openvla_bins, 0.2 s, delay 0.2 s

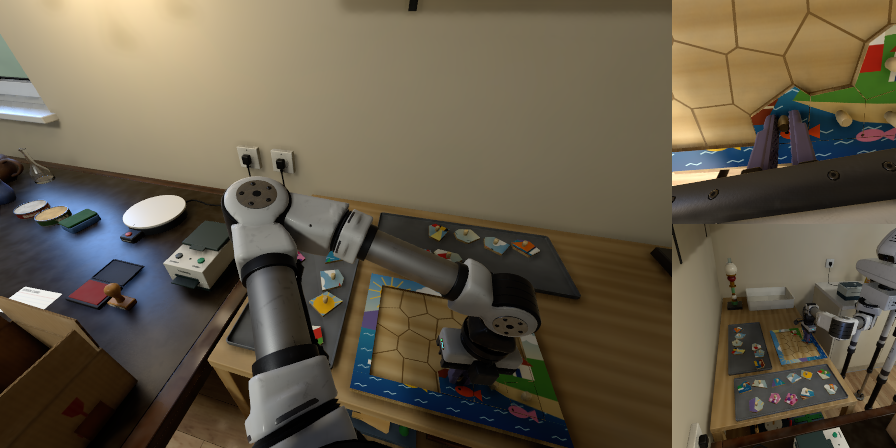R 230 282 497, 0 78 62, 99 7 -9, 13. Base. Camera 560, 0 -78 -62

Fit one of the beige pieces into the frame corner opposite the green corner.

128 124 125 128 128 128 63 128 128 128
